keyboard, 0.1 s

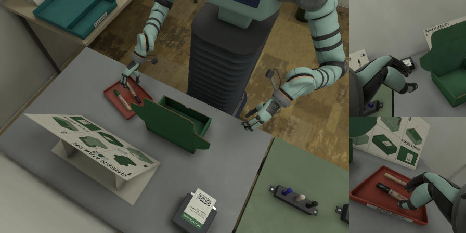R -201 939 640, 3 94 -34, -86 -15 -50, 32, tips 13 17 105, 17 61 105, 4 61 105. L 239 756 374, -52 85 9, 41 15 90, 27, tips 12 -19 104, 18 -59 105, 3 -59 105. Base. Camera 983, -1 89 46, 100 1 0

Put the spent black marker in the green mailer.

R> d1 f10 s3 x6 thumb 0 6 0 index 0 -5 0 middle 0 -5 0
